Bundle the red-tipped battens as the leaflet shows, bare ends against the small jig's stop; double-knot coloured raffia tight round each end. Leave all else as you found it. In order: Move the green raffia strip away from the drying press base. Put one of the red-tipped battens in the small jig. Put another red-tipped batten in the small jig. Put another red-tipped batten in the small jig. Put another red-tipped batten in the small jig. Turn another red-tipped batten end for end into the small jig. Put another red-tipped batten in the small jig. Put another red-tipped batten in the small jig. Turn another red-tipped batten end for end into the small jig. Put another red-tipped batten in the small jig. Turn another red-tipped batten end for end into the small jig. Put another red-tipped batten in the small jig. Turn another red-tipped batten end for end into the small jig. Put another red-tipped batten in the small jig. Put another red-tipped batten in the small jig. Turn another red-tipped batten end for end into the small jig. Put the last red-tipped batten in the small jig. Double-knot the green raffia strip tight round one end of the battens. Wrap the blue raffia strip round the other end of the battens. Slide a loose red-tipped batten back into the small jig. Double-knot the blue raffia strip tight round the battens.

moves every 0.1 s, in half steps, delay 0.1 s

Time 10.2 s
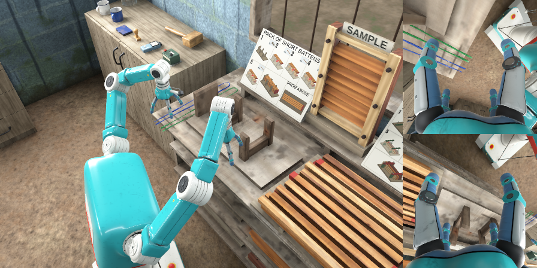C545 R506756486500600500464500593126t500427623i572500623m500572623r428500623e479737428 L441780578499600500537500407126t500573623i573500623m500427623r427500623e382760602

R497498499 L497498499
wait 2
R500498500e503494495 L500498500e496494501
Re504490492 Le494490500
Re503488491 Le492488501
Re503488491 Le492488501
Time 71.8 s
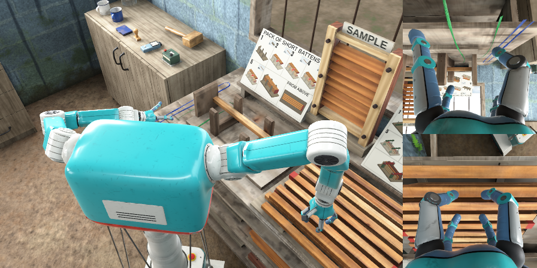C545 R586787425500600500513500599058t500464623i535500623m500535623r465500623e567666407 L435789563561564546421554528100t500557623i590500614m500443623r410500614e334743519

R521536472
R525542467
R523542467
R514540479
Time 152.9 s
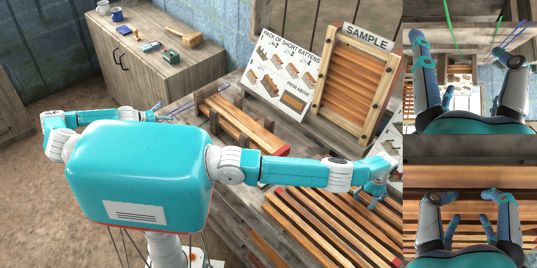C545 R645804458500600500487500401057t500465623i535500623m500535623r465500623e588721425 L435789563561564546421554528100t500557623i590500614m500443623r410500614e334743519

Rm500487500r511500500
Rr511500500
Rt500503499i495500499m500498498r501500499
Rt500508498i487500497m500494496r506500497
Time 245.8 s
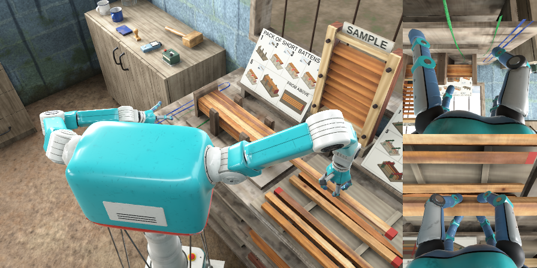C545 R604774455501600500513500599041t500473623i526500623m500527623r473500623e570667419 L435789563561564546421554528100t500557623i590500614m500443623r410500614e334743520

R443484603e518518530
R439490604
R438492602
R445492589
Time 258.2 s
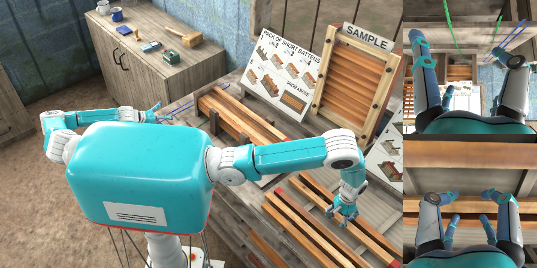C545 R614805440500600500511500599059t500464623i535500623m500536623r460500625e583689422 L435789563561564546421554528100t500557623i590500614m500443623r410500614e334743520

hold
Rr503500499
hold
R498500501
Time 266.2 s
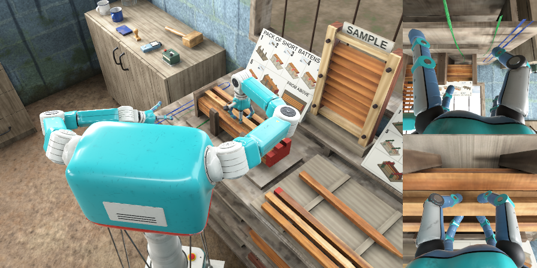C545 R528782558500600500513500599041t500473622i527500621m500527622r473500622e561728494 L435789563561564546421554528100t500557623i590500614m500443623r410500614e334743520

Ri485497494r514497495
R496502501t500505498i492498498m500492498r507498498
Rt500500501i500500501m500499500r501500500
Rt500498500i501500500m500501500r499500500
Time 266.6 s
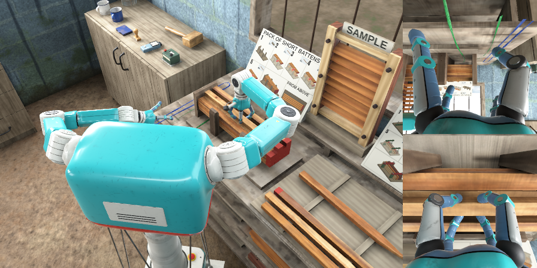C545 R528782558500600500513500599041t500472622i527500622m500527622r473500622e561728494 L435789563561564546421554528100t500557623i590500614m500443623r410500614e334743520

Rt500497500i503500500m500503500r498500500
Rr498500500
hold
hold
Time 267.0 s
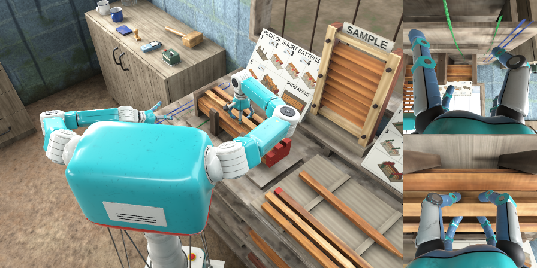C545 R528782558500600501513499599047t500469622i530500622m500529622r470500622e561728494 L435789563561564546421554528100t500557623i590500614m500443623r410500614e334743520

Rr499500500
Rm500501500
hold
hold
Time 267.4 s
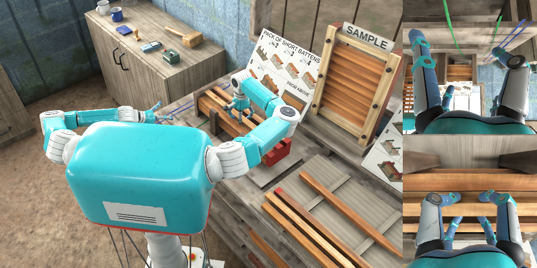C545 R528782558500600501513499599047t500469622i530500622m500530622r470500622e561728494 L435789563561564546421554528100t500557623i590500614m500443623r410500614e334743520

R499494498509500489500r499500500
R499488498520500477500
R502484499522500472500
R504484501521500472500
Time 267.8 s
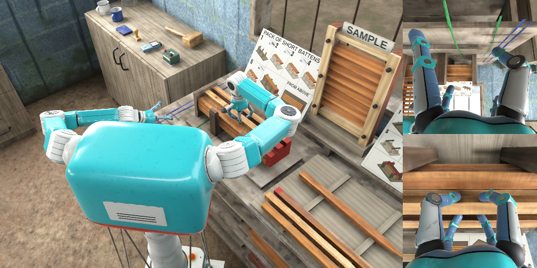C545 R528781558512599510513489599048t500469622i531500622m500530622r469500622e562728493 L435789563561564546421554528100t500557623i590500614m500443623r410500614e334743520

R511490507513500483500
R519494513
R519496513t500501500
R514496510
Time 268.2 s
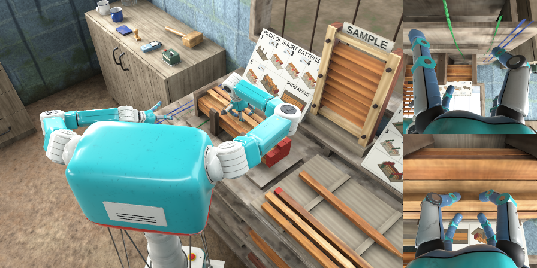C545 R531779561522596517511480597048t500469622i531500622m500530622r469500622e562726493 L435789563561564546421554528100t500557623i590500614m500443623r410500614e334743520

R506498504
R505496503500500500500
R504490499496500506500i498500499
R501480497491500511500i497500499
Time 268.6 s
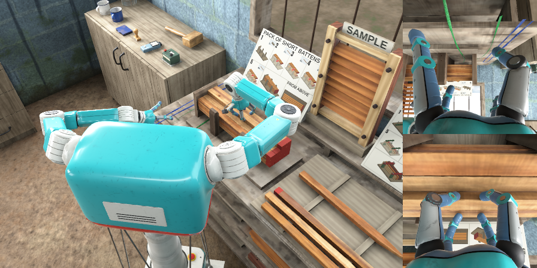C545 R532779561521596516511481598049t500468622i532500622m500530622r469500622e562726493 L435789563561564546421554528100t500557623i590500614m500443623r410500614e334743520

R502468499485500518500t500503499
R502464499482500523500
R500476500t500499501i501500501m500502501r499500501
R499490498497500505500t500497501i503500502m500503501r498500501
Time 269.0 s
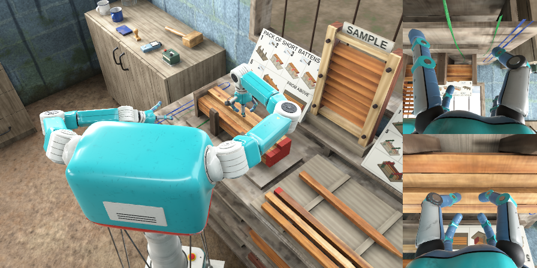C545 R532773561508600506513493599047t500470622i529500621m500530622r469500622e562724494 L435789563561564546421554528100t500557623i590500614m500443623r410500614e334743520

Rr498500501
Rt500498501i503500501
R499496498t500497500i503500500m500503500r497500500
R504486494495500504500t500497500
R508476487492500509500t500498500i502500500r498500500
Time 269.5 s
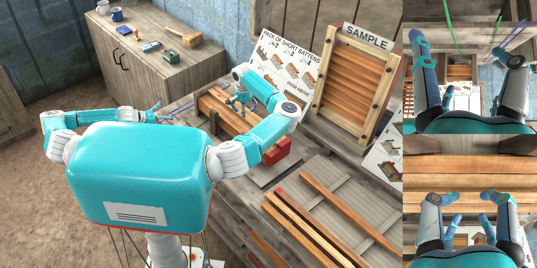C545 R532773561507600506513493599053t500467623i533500623m500533623r467500623e562724494 L435789563561564546421554528100t500557623i590500614m500443623r410500614e334743520

R517478469494500508500
R528486451494502506500e540488462
R542494436496512506500e552492445
R549502425499524503500
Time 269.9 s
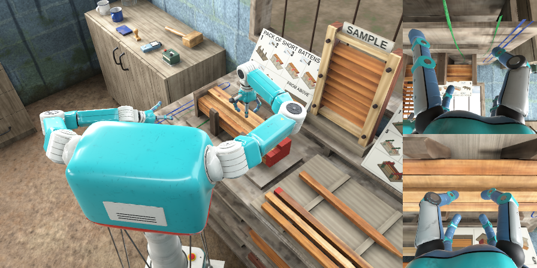C545 R535769555501600501514499599057t500465623i535500623m500535623r465500623e566721490 L435789563561564546421554528100t500557623i590500614m500443623r410500614e334743520

R558504418500544500500
R565500414500564500500
R567498413500572500500
R569498415498574501500
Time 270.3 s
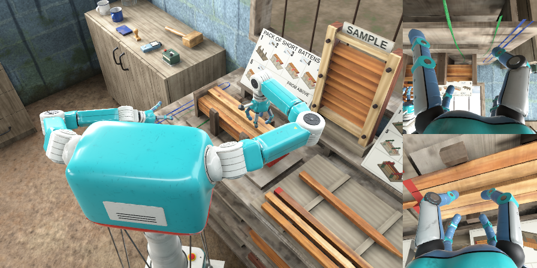C545 R547770538500600501544499590057t500465623i535500623m500535623r465500623e579720472 L435789563561564546421554528100t500557623i590500614m500443623r410500614e334743520

R569500415499574503500
R566502411501574502500
R562510404500574500500
R557520397498574501500
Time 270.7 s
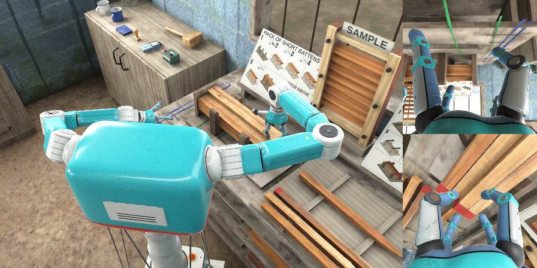C545 R560770521500600501581500558057t500465623i535500623m500535623r465500623e587712451 L435789563561564546421554528100t500557623i590500614m500443623r410500614e334743520

R554526394498574501500
R554528392500574500500
R554528392500574500500
R552528393500574500500
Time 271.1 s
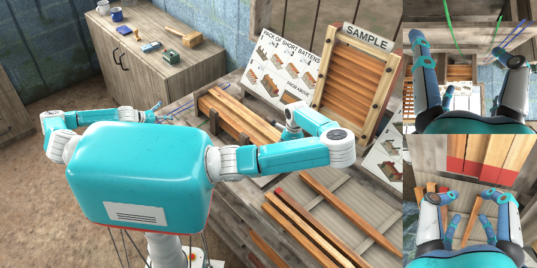C545 R574776496500600500600500499057t500465623i535500623m500535623r465500623e586695430 L435789563561564546421554528100t500557623i590500614m500443623r410500614e334743520

R554530394501574502500e465428463
R554528394501574502500
R547526399500574500500
R538526404498572501500
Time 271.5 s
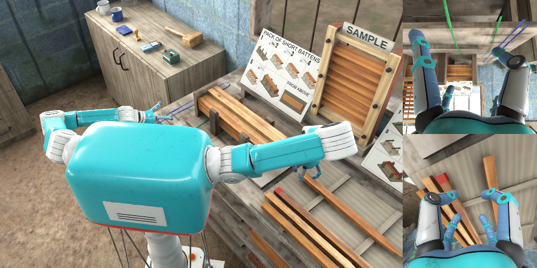C545 R585783472500600501584501446057t500465623i535500623m500535623r465500623e578678421 L435789563561564546421554528100t500557623i590500614m500443623r410500614e334743520

R530524410498572501500
R525522414500574500500
R521522415500574500500
R523522415498572501500
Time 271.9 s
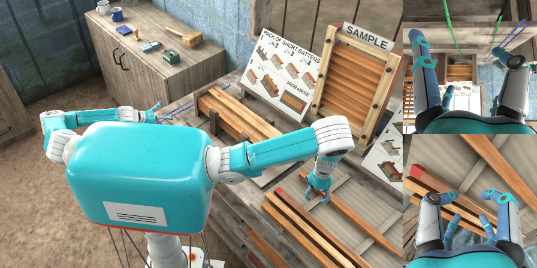C545 R592789452500600501542501409057t500465623i535500623m500535623r465500623e575673420 L435789563561564546421554528100t500557623i590500614m500443623r410500614e334743520

R528516403498568501500
R531512400500560500500
R521504434500536500500
R507500477500512500500
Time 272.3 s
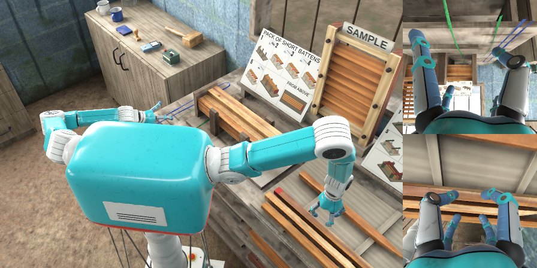C545 R597792434500600500497500400057t500465623i535500623m500535623r465500623e574672417 L435789563561564546421554528100t500557623i590500614m500443623r410500614e334743520

hold
R500498500
hold
R499506498
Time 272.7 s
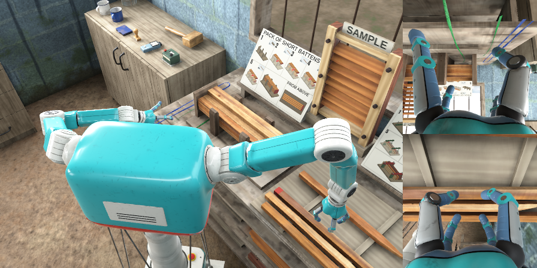C545 R598793429500600500487500401057t500465623i535500623m500535623r465500623e574673416 L435789563561564546421554528100t500557623i590500614m500443623r410500614e334743520

R499540496
R500570494
R500554494
R501518497
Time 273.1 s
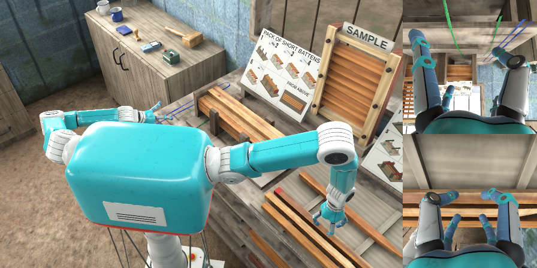C545 R598801428500600500487500401057t500465623i535500623m500535623r465500623e578679418 L435789563561564546421554528100t500557623i590500614m500443623r410500614e334743520

hold
hold
hold
hold
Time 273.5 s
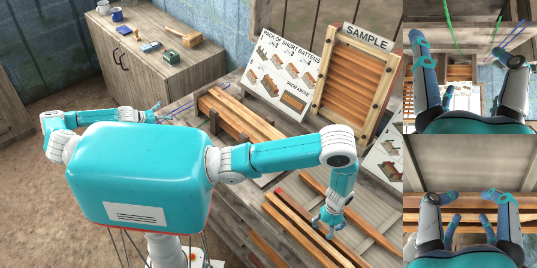C545 R598804428500600500487500401057t500465623i535500623m500535623r465500623e579681418 L435789563561564546421554528100t500557623i590500614m500443623r410500614e334743520

R499510498
R500520500
R503520501
R505514503
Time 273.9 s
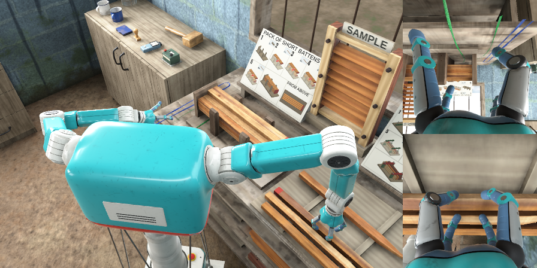C545 R598806428500600500487500401057t500465623i535500623m500535623r465500623e580683419 L435789563561564546421554528100t500557623i590500614m500443623r410500614e334743520

R503510503
R506510504
hold
hold
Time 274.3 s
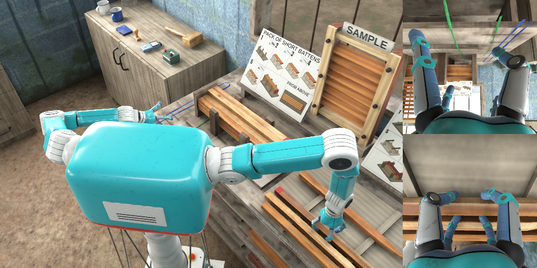C545 R600809429500600500487500401058t500465623i535500623m500536623r465500623e582686420 L435789563561564546421554528100t500557623i590500614m500443623r410500614e334743520

Rr500500501
hold
Rt500504500i496500500m500496500r504500500
Rt500512500i488500500m500488500r512500500
Rt500512500m500501500r507500500
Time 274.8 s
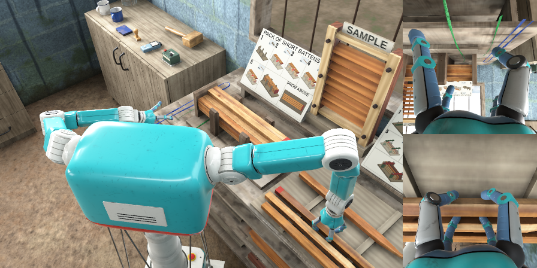C545 R600810429500600500487500401057t500466623i534500623m500535623r465500624e582687420 L435789563561564546421554528100t500557623i590500614m500443623r410500614e334743520

Rt500502500i499500500m500499500r502500500
Rt500501498i496500498m500494497r506500497
Rt500506496i489500495m500484495r516500494
Rt500511495i484500493m500481493r519500492
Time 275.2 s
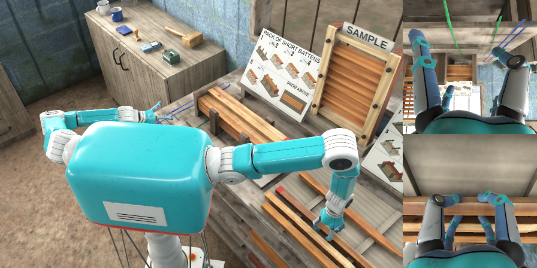C545 R600810429500600500487500401046t500472623i528500623m500532623r470500624e582687420 L435789563561564546421554528100t500557623i590500614m500443623r410500614e334743520

Rm500485495
Rr515500494
Rt500509496
hold
Ri486499494r515499494
R499486498
